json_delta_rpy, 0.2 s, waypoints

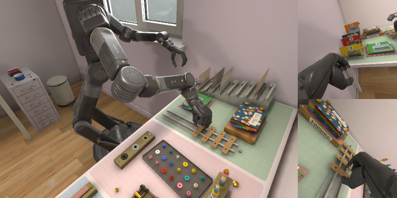R 370 -523 43, -13 -13 -98, 50 -86 5, 18, tips 15 24 124, 15 70 125, 6 43 74, -10 40 66, -21 39 59. L 491 -41 116, -6 -37 -93, -80 58 -18, 31, tips 15 -24 124, 21 -70 125, 4 -69 125, -12 -70 122, -28 -72 109. Base. Camera 1 -998 644, 21 77 -60, 95 -31 -7

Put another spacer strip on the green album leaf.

{"right": {"position": {"x": -0.3, "y": -0.8, "z": -19.5}, "rotation": {"roll": -0.1, "pitch": -0.1, "yaw": 0.0}, "thumb": {"thumb_x": 0.1, "thumb_y": -0.1, "thumb_z": 0.0}, "index": {"index_x": -0.2, "index_y": -0.2, "index_z": -0.1}, "middle": {"middle_x": -0.2, "middle_y": 0.1, "middle_z": 0.2}, "ring": {"ring_x": 0.0, "ring_y": -0.1, "ring_z": 0.0}, "little": {"little_x": 0.7, "little_y": 0.2, "little_z": -0.4}}, "left": {"position": {"x": 0.1, "y": -0.1, "z": 0.0}, "index": {"index_x": 0.0, "index_y": -0.4, "index_z": -0.3}, "middle": {"middle_x": 0.0, "middle_y": -0.4, "middle_z": 0.2}, "little": {"little_x": 0.1, "little_y": 0.1, "little_z": 0.0}}, "base": {"forward": -0.1, "left": 0.0, "turn_left": 0.0}}
